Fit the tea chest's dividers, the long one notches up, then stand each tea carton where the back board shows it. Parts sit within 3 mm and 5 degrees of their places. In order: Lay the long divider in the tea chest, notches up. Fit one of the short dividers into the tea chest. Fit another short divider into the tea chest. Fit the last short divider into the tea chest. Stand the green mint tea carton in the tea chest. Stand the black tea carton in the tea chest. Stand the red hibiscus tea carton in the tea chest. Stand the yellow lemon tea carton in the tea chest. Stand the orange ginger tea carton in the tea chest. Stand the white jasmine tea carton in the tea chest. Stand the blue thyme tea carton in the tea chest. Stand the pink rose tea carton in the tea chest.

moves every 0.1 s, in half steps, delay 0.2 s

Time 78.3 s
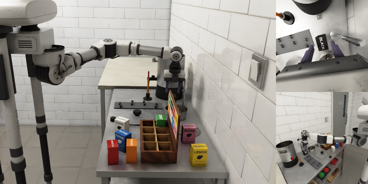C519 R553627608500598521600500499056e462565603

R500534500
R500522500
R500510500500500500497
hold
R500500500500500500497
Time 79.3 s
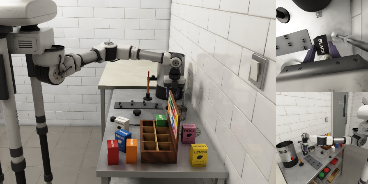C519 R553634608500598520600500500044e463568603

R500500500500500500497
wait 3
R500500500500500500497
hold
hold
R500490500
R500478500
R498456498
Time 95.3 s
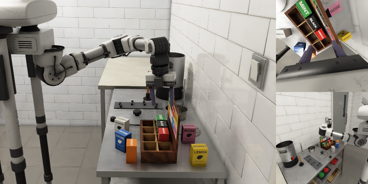C519 R529596496511599496592489462064e482554577

R571500446504552502500
R582514439504558502500
R586522435506560503500
R586526435506560503497
R577534445506558501500
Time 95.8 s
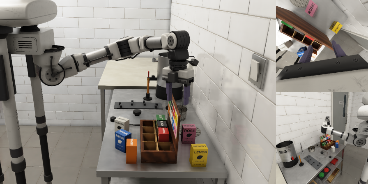C519 R547594482503600495563494423061e492556555

R564546454504554500497
R547566468504552500500
R530584481504550500497
R515592491504540498500
R506586499502528498500
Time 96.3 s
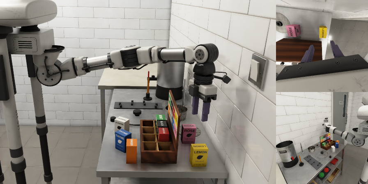C519 R561605472500600498525498403052e497563533

R502572500502516498500
R500556502
R500536500
R500522500500500500500
R500510500
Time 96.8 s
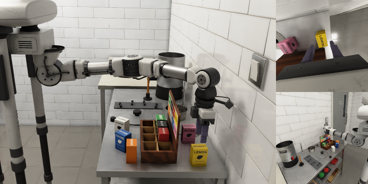C519 R562624471500600500507500400052e498571534

hold
R500502500
hold
hold
hold
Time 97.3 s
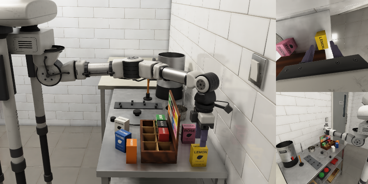C519 R562626471500600500507500400052e498572534

R500508500
R500516500
R500528502
R500534500500500500497
R500530500
R502526500
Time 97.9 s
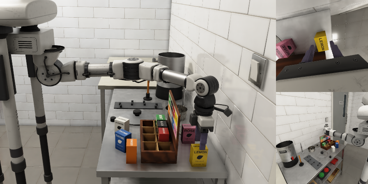C519 R562630471499600500507500400052e498574534

R506524501
R508524501501500492497
hold
R508522501501500492497
hold
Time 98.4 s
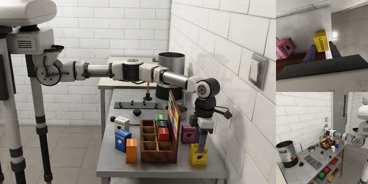C519 R561631471496600500507500400046e498575533

R508522501499500490497
hold
R508522501501500490497
R508522501
hold
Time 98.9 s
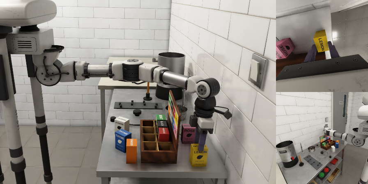C519 R561631471496600500507500400039e498575533

hold
R502504500500500500500
hold
hold
hold
R502502500500500498516
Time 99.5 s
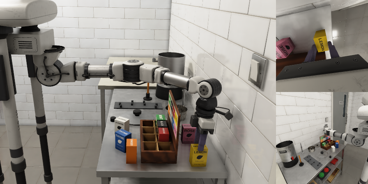C519 R561631471495600500507501400039e498575532

R502502498500500498500
hold
hold
hold
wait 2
R502502500500500496500
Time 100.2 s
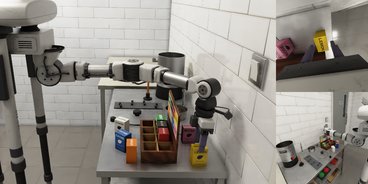C519 R561631471495600500507500400055e498575532

R504502500501500492500
R504494500501500492500
R502484500
R502478500499500506500
R500478500498500522500
R498484498498500524500
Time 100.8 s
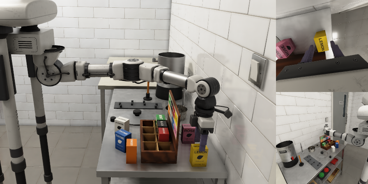C519 R562629471498600500507501400055e498573533

R500488498499500516500
hold
hold
R500502500500500500500
hold
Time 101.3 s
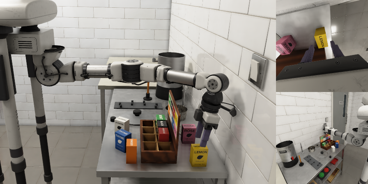C519 R562626471484599499507500400055e497573523

hold
hold
R500502500
R500506500
R502510502
R502512502
